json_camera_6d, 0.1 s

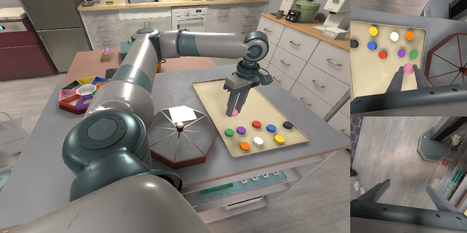R 524 349 -11, 0 72 70, -47 -62 63, 128. L 237 -21 657, 1 72 70, -89 33 -33, 35. Base. Head 62 44. Camera 537, 0 -72 -70
{"right": {"position": [0.524, 0.349, -0.011], "rotation": [-0.884, 0.327, -0.336, -0.468, -0.617, 0.633], "gripper": 0.128}, "left": {"position": [0.237, -0.021, 0.657], "rotation": [0.464, 0.614, -0.638, -0.886, 0.330, -0.327], "gripper": 0.035}, "base": [0.000, 0.000, 0.000], "head": [1.083, 0.770]}

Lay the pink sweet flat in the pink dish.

{"right": {"position": [0.524, 0.349, -0.011], "rotation": [-0.883, 0.326, -0.336, -0.468, -0.615, 0.634], "gripper": 0.128}, "left": {"position": [0.152, -0.035, 0.671], "rotation": [0.457, 0.620, -0.638, -0.890, 0.319, -0.327], "gripper": 0.033}, "base": [0.000, 0.000, 0.000], "head": [1.082, 0.769]}
